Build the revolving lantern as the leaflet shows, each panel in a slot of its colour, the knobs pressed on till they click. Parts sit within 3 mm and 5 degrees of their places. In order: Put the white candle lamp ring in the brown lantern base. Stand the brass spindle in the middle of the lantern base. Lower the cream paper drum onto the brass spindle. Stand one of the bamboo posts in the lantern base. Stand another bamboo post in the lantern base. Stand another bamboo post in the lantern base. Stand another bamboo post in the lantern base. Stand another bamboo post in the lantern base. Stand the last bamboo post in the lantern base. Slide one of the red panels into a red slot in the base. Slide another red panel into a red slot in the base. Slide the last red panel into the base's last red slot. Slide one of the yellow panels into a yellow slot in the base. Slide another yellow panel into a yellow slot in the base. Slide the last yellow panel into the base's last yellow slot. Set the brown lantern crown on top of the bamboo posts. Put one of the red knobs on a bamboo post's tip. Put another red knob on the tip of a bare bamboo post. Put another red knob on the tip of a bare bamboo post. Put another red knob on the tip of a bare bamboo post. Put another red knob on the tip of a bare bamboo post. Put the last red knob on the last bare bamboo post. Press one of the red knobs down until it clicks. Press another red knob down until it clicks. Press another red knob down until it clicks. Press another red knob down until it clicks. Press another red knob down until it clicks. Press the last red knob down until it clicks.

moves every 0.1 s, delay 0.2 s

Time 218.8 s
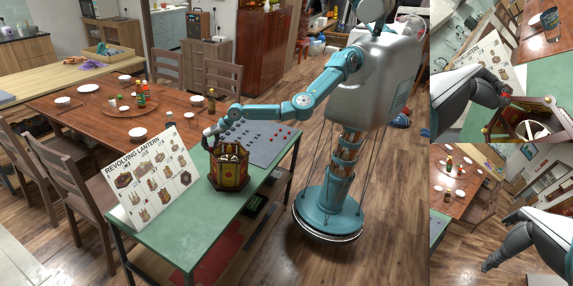C534 R641561689500600500437500577096t515488623i521606624m504606625e709559691 L492686516497600501600503508011t513468626i520442627m504442627e589628507

Lt500501500i500499500m500499500
Lt500501500i500498500m500498500
Lt500501500i500498500m500498500
L500501500t500502500i500497500m500497500
Lt500504499i500494499m500495499
Lt501508499i500491499m500491499
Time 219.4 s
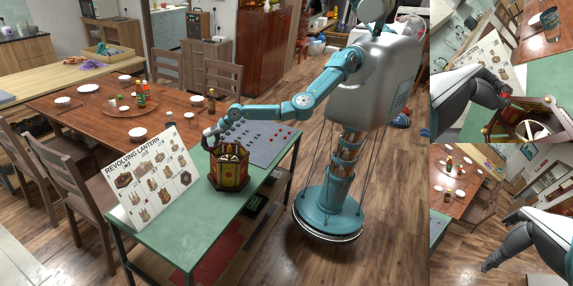C534 R641561689500600500437500577096t515488623i521606624m504606625e709559691 L492686516497600501600502508015t513470626i521440627m504439627e589628507

Lt501510499i500488499m500489499
Lt501507500i500492500
Lt501503500m500496500
Lm500499500
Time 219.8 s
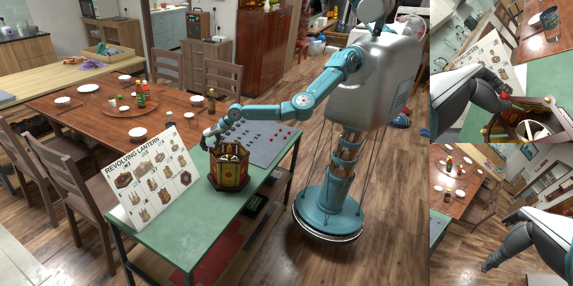C534 R641561689500600500437500577096t515488623i521606624m504606625e709559691 L492686516497600501600503508034t514478625i521429625m504429626e589628507

hold
hold
L501486500
L503472503
L515471515
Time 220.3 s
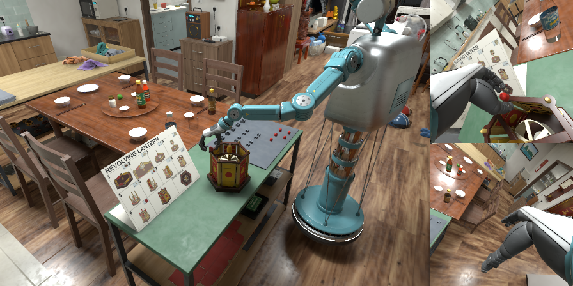C534 R641561689500600500437500577096t515488623i521606624m504606625e709559691 L492684516497600501600502508038t515480625i521427626m504427626e589628507

L530479527500500499500
L539492534
L541504536e521514490
L541513537
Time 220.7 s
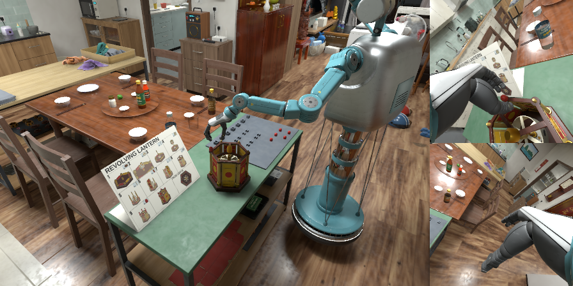C534 R641561689500600500437500577096t515488623i521606624m504606625e709559691 L502675526497600501600502508038t515480625i521427626m504427626e596629501

L541517538500500499500
L541518538
L541518538
L541518538e511514504
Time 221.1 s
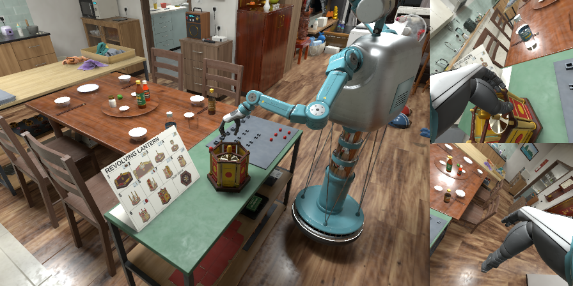C534 R641561689500600500437500577096t515488623i521606624m504606625e709559691 L519681542498600500600502508038t515480625i521427626m504427626e604636500

L540518537
L540518537
L540518537500500498500
L541518537
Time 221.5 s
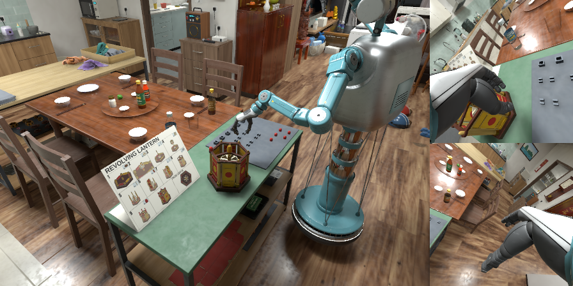C534 R641561689500600500437500577096t515488623i521606624m504606625e709559691 L539690560498600500600502508038t515480625i521427626m504427626e609643503

L540518537e508519517
L540518537e509520520
L540518537e511522523
L540519537e513523525
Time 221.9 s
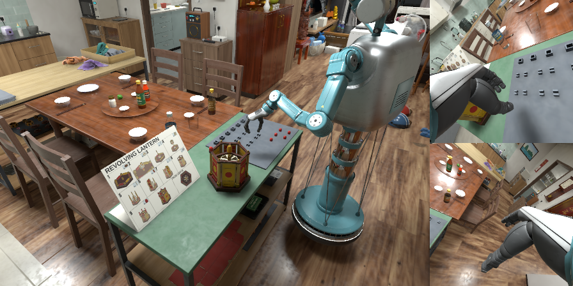C534 R641561689500600500437500577096t515488623i521606624m504606625e709559691 L553696574499600500600501509038t515480625i521427626m504427626e612652510

L540520536e515522527
L539523535e517521528
L538526534
L534531531
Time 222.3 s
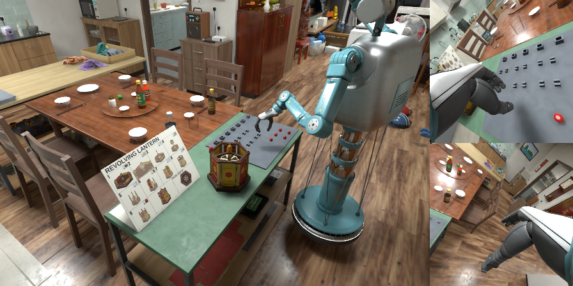C534 R641561689500600500437500577096t515488623i521606624m504606625e709559691 L570705590499600500600501509038t515480625i521427626m504427626e618662522

L529535527500500499500
L519532517
L509525508
L503514502
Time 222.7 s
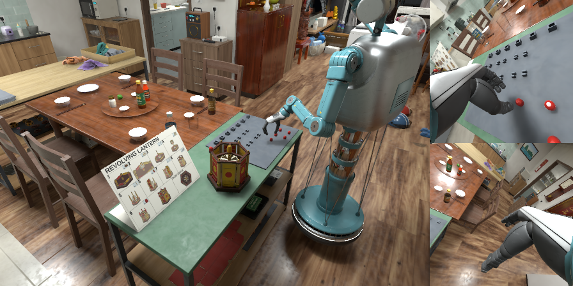C534 R641561689500600500437500577096t515488623i521606624m504606625e709559691 L582719601500600499600500509038t515480625i521427626m504427626e626667532

hold
hold
hold
hold
L500507500t500496499i500502499m500501499
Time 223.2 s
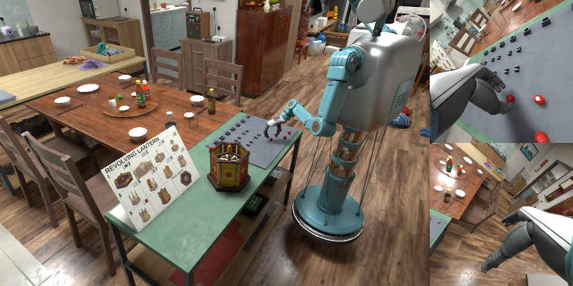C534 R641561689500600500437500577096t515488623i521606624m504606625e709559691 L583722602500600500600500508038t515480625i521427626m504427626e627668533

L501514500t501491498i500506499m500503499
L501515501t500497500i500502500m500501500
L501512500t500493499i500504500m500502500e498500500
L500507500t500502501i500499501
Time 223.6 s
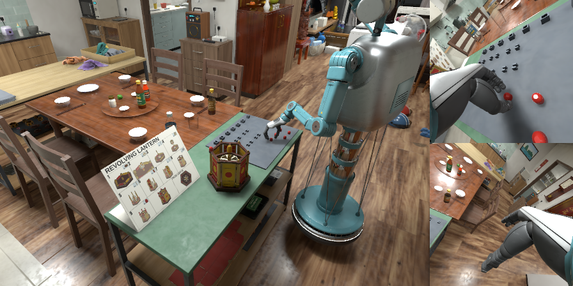C534 R641561689500600500437500577096t515488623i521606624m504606625e709559691 L583727602500600500600500509029t516474624i521431625m504429625e627668534

Li500499500
hold
Lt500502500
Lt501492500i501504501m500505501
Lt500492500
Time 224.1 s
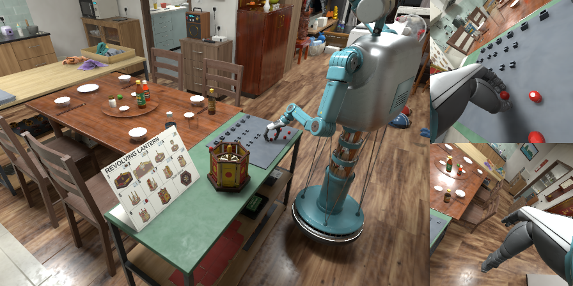C534 R641561689500600500437500577096t515488623i521606624m504606625e709559691 L583728602500600500600500508031t515476625i521430625m504430625e627668534

Lt500492500i501504500m500505501
Lt500493500i500504500m500505501
Li500504500m500505500
Li500504500m500506499
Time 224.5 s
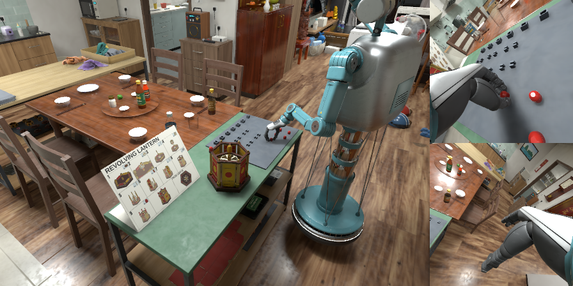C534 R641561689500600500437500577096t515488623i521606624m504606625e709559691 L583728602500600500600500508016t516467625i522435626m504436626e627668534

Li500505500m500507499
Lt500496499m500507499
Li499504500m500507498
Lt499496499i499506499m500508497
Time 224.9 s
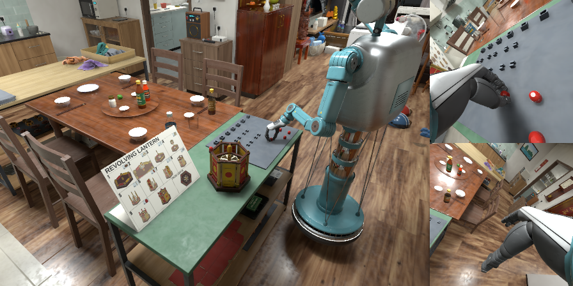C534 R641561689500600500437500577096t515488623i521606624m504606625e709559691 L583728602500600500600500508011t516466625i522438627m504441627e627668534

Lt498495498m501508496
hold
Lt498492498m501505497
L500498500
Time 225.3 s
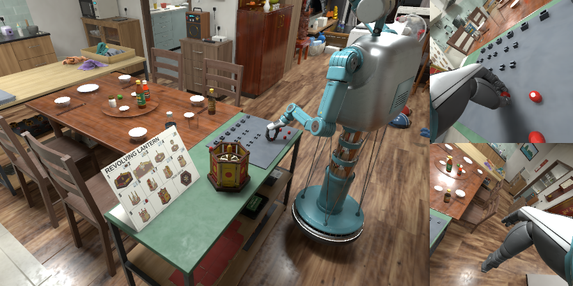C534 R641561689500600500437500577096t515488623i521606624m504606625e709559691 L583728602500600500600500508010t516468625i521441627m504444625e627668534

L500487500
L499473498
L496460495
L493452491500498500500
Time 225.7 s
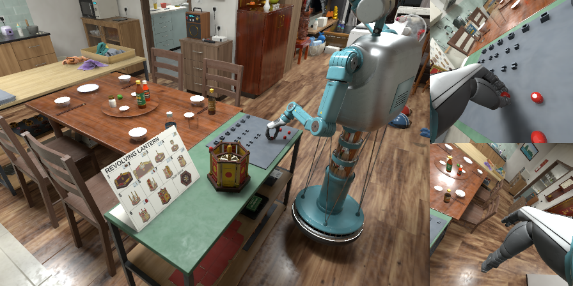C534 R641561689500600500437500577096t515488623i521606624m504606625e709559691 L583721601500600500600500508010t515468625i521441627m504443625e626668533

L487451484500497500500e487493489
L482455478500496500500e484491486
L477462471500495500500
L474468467500493500500
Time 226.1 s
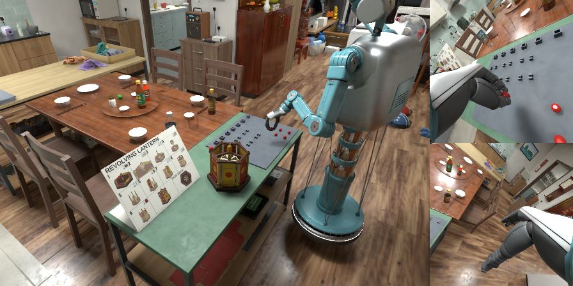C534 R641561689500600500437500577096t515488623i521606624m504606625e709559691 L577701594500600501599500513010t515468625i521441627m504443625e622665528

L470474463499492500500
L468480461499492501500
L467485459500492501500e493485476
L467487458500492501500e494484476
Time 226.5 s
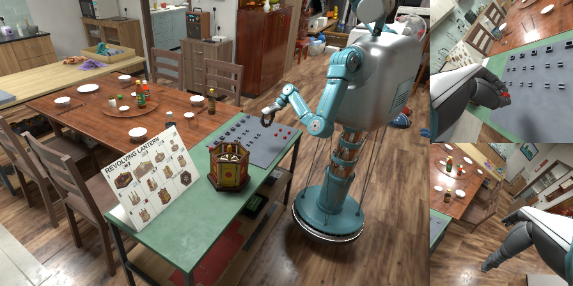C534 R641561689500600500437500577096t515488623i521606624m504606625e709559691 L566691580499600500597500523010t515468625i521441627m504443625e618660519

L467488458500492501500
L467489458499492501500
L466489458499492501500
L466489458500492500500
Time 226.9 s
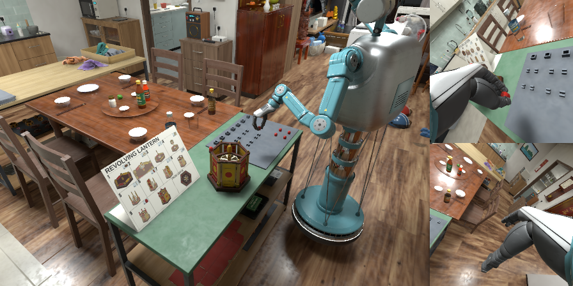C534 R641561689500600500437500577096t515488623i521606624m504606625e709559691 L550685559498600500594501535010t515468625i521441627m504443625e617654510

L467488458500492501500e494488489
L467488458500492501500e492488490
L467489458499492501500e491489493
L467488458499492501500e489490495
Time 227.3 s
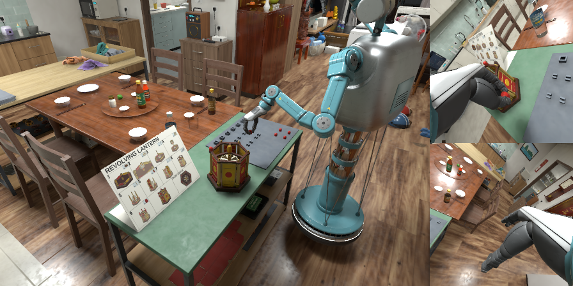C534 R641561689500600500437500577096t515488623i521606624m504606625e709559691 L538681543498600501589501545010t515468625i521441627m504443625e615649506

L467488458500492501500e488490496
L467489458500492501500e486489498
L466489458500492501500e484488499
L466489458499492501500e482487500
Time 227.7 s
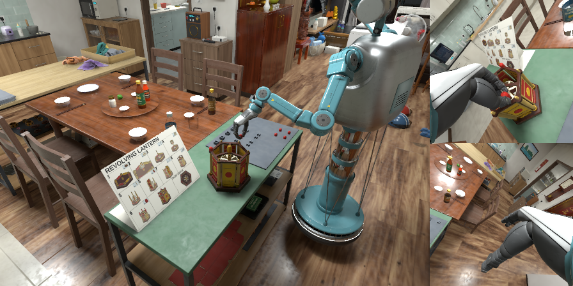C534 R641561689500600500437500577096t515488623i521606624m504606625e709559691 L524676525498600501583502555010t515468625i521441627m504443625e609645504

L467492458499491501500e480486501
L467496458499491501500e480485502
L468505460500492501500e480486505
L471513464500493501500e481488507
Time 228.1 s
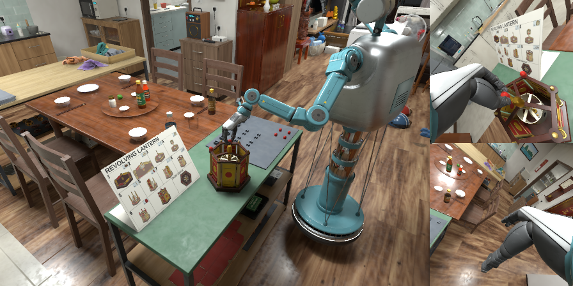C534 R641561689500600500437500577096t515488623i521606624m504606625e709559691 L510673506497600500576502565010t515468625i521441627m504443625e601639504

L481519476499496501500
L491519489499498501500
L497513497
hold
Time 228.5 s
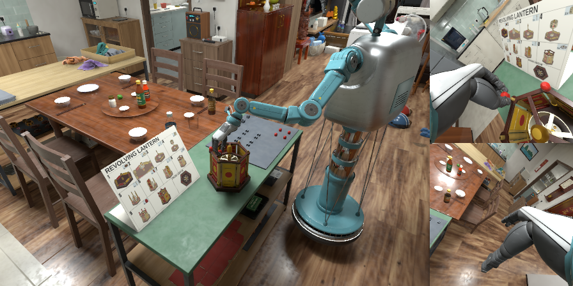C534 R641561689500600500437500577096t515488623i521606624m504606625e709559691 L502679495497600500571502570010t515468625i521441627m504443625e595636507

L500501500499500501500
hold
hold
hold
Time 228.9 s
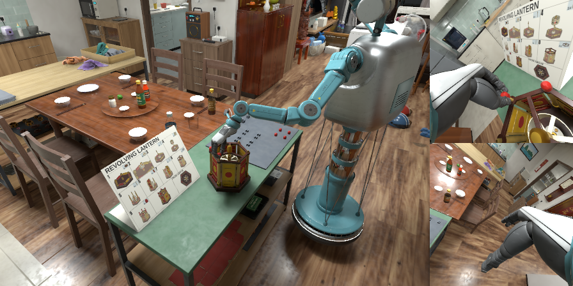C534 R641561689500600500437500577096t515488623i521606624m504606625e709559691 L502680495496600499571503570010t515468625i521441627m504443625e595636507

hold
L500501500501500500500
L499502500503500499500
L499502500504500499500
L499501500503500500500
L500502500502500500500
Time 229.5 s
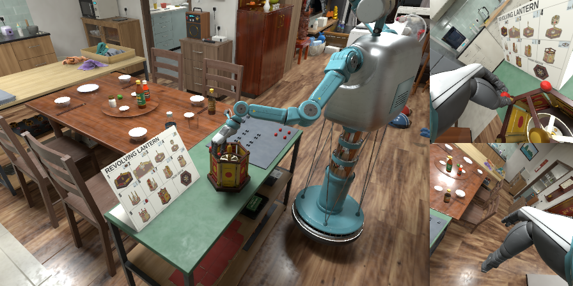C534 R641561689500600500437500577096t515488623i521606624m504606625e709559691 L502681495497600502571501570010t515468625i521441627m504443625e594636507

L500503500
L500504500
L500505500
L500506500
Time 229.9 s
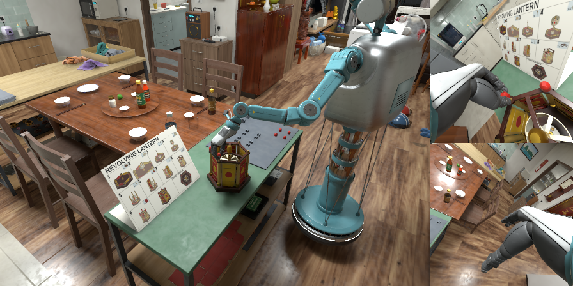C534 R641561689500600500437500577096t515488623i521606624m504606625e709559691 L502682495497600505571499570010t515468625i521441627m504443625e594636507

L500507500
L500507500
L500506500
L500504500
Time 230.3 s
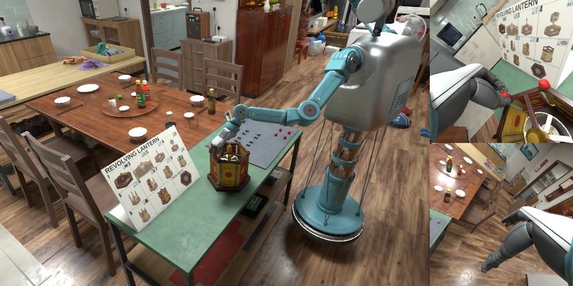C534 R641561689500600500437500577096t515488623i521606624m504606625e709559691 L502685495496600505571499570010t515468625i521441627m504443625e594637508

hold
hold
L500501500t499498500i500502500m500499500
L500502500t500499500i500501500m500501500
Lt500501500i500499500m500499500
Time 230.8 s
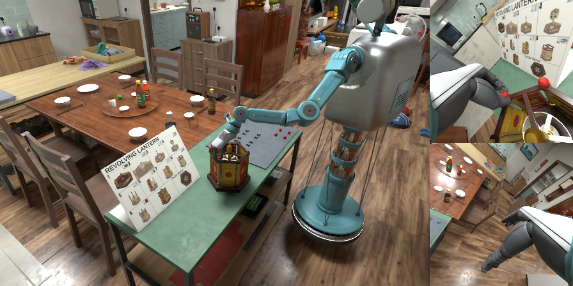C534 R641561689500600500437500577096t515488623i521606624m504606625e709559691 L502686495496600505571499570011t515468626i521441627m504443626e594637508

Lt500501500i500498500m500499500
Lt500502500i500497500m500497500
Lt500503500i500497500m500497500
Lt500506499i500492499m500492500
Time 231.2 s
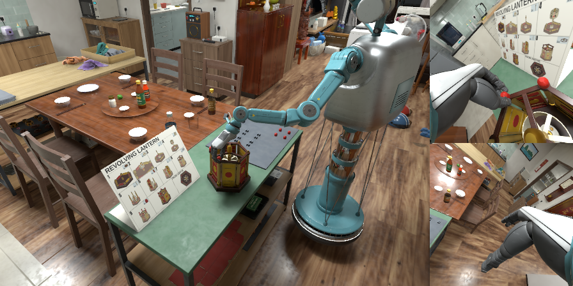C534 R641561689500600500437500577096t515488623i521606624m504606625e709559691 L502686495497600505571499570014t515470626i521439627m504441626e594637508

Lt501510499i500489499m500488500
Lt501508499i500490499m500489500
Lt500504499i500495499
hold
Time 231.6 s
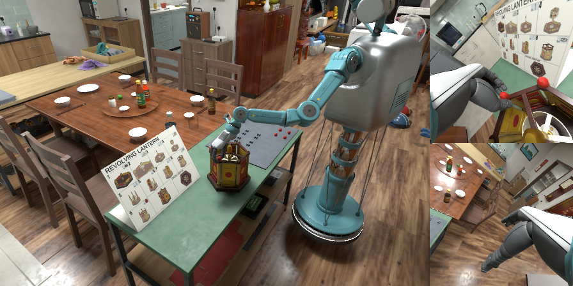C534 R641561689500600500437500577096t515488623i521606624m504606625e709559691 L502687495497600505571499570031t515477625i521430626m504431626e594637508

hold
hold
hold
L500485500
L501470501500501500500
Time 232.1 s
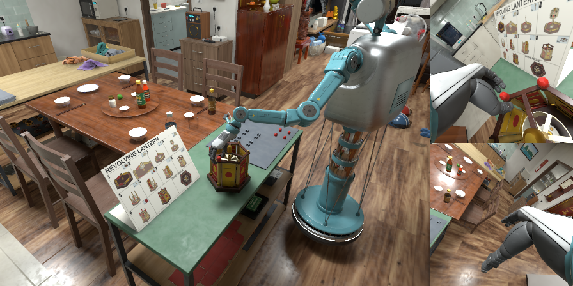C534 R641561689500600500437500577096t515488623i521606624m504606625e709559691 L502686495497600505571499570037t515479624i521427625m504427626e594637508

L508460508500505500500
L516459517500510500500
L523471524499515499500
L528486528499518499500e523507487
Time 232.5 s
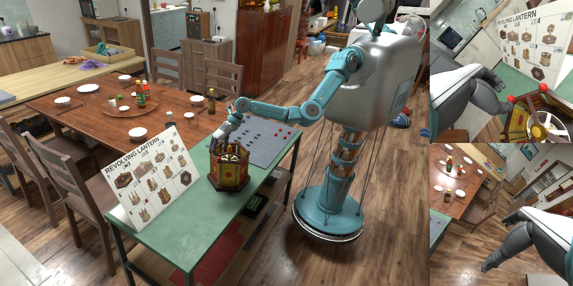C534 R641561689500600500437500577096t515488623i521606624m504606625e709559691 L506670500496600504578500563037t515479624i521427625m504427626e597636504

L530499530500520499500
L529507530500520500500
L529512531500520500500
L529514531500520499500
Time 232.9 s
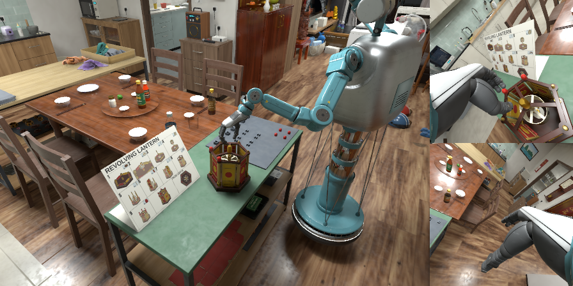C534 R641561689500600500437500577096t515488623i521606624m504606625e709559691 L516669511497600504591501542037t515479624i521427625m504427626e608640500

L529516531500520499500
L530517531500520499500
L530516531500519500500e523504494
L529516530500519500500
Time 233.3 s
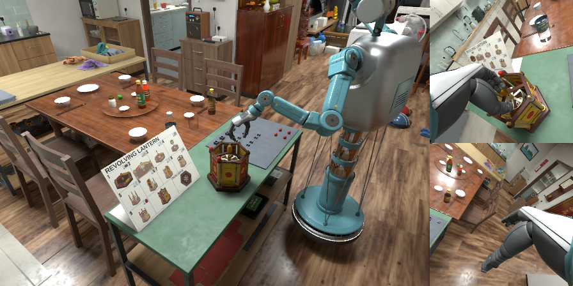C534 R641561689500600500437500577096t515488623i521606624m504606625e709559691 L529675525499600503599500513037t515479624i521427625m504427626e619645499

L529516530501519499500
L529516530501519499500
L529516530500520500500
L529516530500520500500
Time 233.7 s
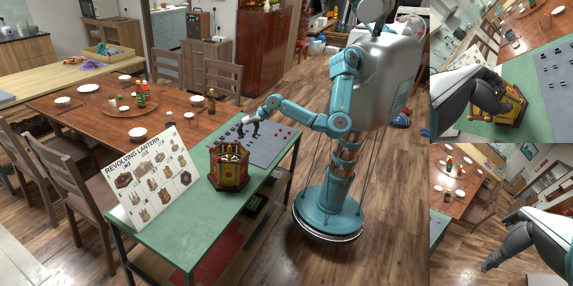C534 R641561689500600500437500577096t515488623i521606624m504606625e709559691 L542683540500600503598500482037t515479624i521427625m504427626e627645497

L529516530500519500500
L529516530500519500500
L529516530500519500500
L529515530500519500500
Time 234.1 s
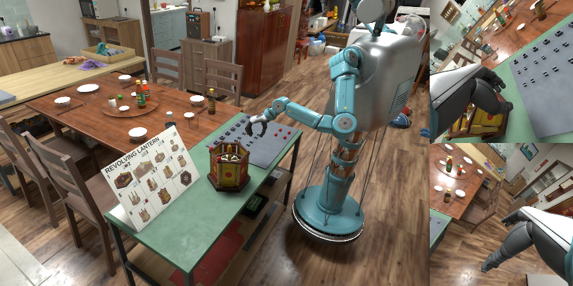C534 R641561689500600500437500577096t515488623i521606624m504606625e709559691 L553689551500600502591501458037t515479624i521427625m504427626e632645496

L529515530500520500500
L529516530500520500500
L529516530500519500500
L529515530500519500500
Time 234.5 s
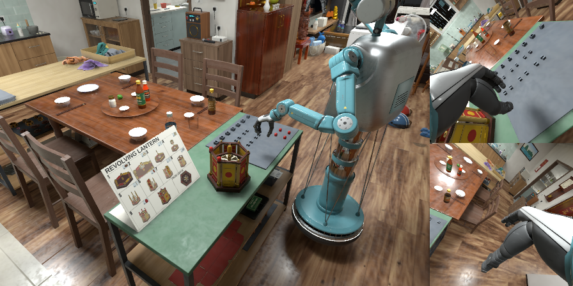C534 R641561689500600500437500577096t515488623i521606624m504606625e709559691 L567696566500600502572501431037t515479624i521427625m504427626e633645496

L529515531500519500500
L529516530500520500500
L528516530500520500500
L529516530500519499500
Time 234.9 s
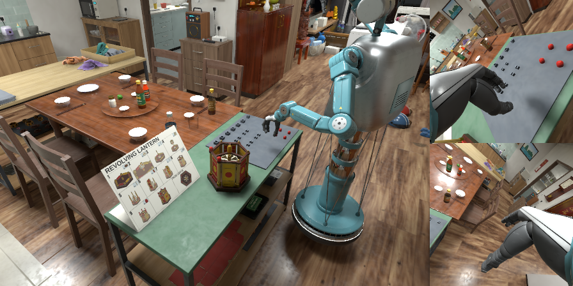C534 R641561689500600500437500577096t515488623i521606624m504606625e709559691 L577702578500600501553501415037t515479624i521427625m504427626e629646497

L529515530500519500500
L529515530500519500500
L529517530500519500500
L529518530500520500500
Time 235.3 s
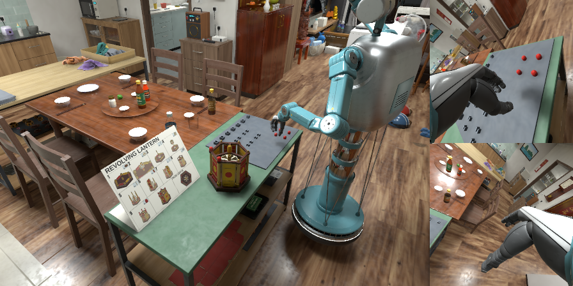C534 R641561689500600500437500577096t515488623i521606624m504606625e709559691 L591710592500600500523500403037t515479624i521427625m504427626e622649502

L528520530500519500500
L527521528500518500500
L521520522500514500500
L513517514501509499500
